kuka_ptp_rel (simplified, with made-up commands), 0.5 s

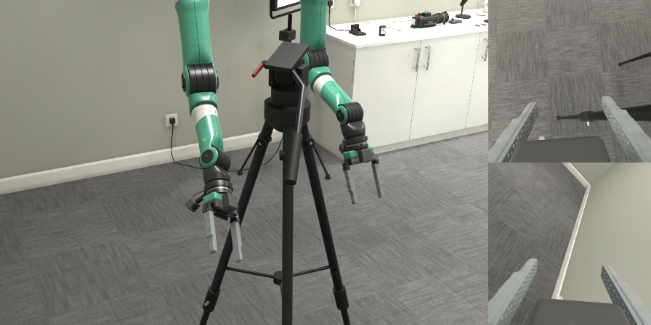R joints 12 19 40 -49 -6 6, 495 -323 1036, 78 -24 -57, 19 -78 59, 80. L joints 0 -7 80 0 -44 0, 329 200 984, 48 0 -88, 0 -100 0, 80. Torso joints 607. Base. Camera 1649 -849 1843, -81 40 -42, 44 90 1

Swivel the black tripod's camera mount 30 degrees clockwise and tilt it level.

R: PTP_REL {A1 8.73, A2 2.70, A3 3.19, A4 -41.50, A5 22.75, A6 25.64}
L: PTP_REL {A1 -0.08, A2 0.00, A3 0.16, A4 -0.03, A5 -0.15, A6 0.10}
